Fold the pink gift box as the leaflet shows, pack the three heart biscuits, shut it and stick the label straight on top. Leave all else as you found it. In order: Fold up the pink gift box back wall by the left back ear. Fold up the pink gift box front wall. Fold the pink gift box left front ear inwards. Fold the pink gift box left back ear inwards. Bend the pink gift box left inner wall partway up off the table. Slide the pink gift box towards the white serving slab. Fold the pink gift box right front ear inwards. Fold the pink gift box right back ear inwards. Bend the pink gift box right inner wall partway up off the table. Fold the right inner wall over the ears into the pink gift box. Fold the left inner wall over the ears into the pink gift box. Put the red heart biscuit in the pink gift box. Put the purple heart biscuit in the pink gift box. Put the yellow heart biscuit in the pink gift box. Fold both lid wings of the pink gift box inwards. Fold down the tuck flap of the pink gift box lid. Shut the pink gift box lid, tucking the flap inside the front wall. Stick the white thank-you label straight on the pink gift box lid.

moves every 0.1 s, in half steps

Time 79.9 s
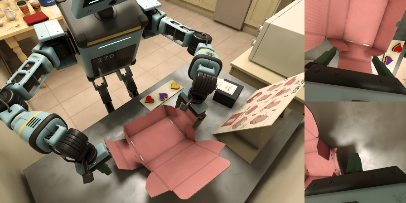C551 R452673301532594491419522445000e368620343 L534666359482598502445489583110e553622433

hold
hold
hold
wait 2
R497500503
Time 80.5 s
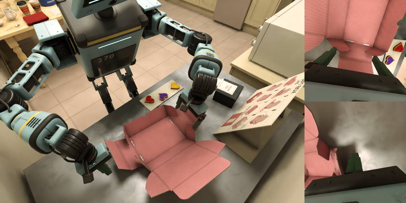C551 R452674301532594491419522445000e368620343 L534667359482598502445489583110e553622433

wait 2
R500500500
hold
L500502500
L503508500
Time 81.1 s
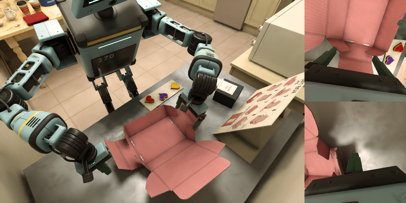C551 R452673301532594491419522445000e368620343 L534667359482598501445489583110e553622433

L506516500
L503520500
L500518500
L496510507499500499500
